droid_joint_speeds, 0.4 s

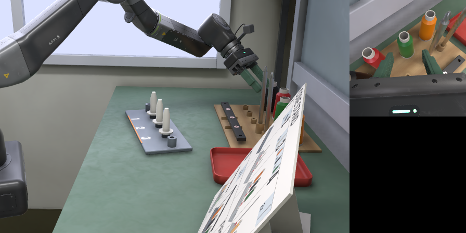R joints -16 65 48 -55 62 -83, 844 20 132, 43 -63 -64, -82 -57 0, 57. Torso joints 484. Base. Camera 170 -1023 460, 34 88 -33, 94 -35 3

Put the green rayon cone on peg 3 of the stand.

[0.17, 0.56, -1.25, 0.22, 0.64, -0.43, 0.48, 0.000, 0.000, 0.000, 0.000]
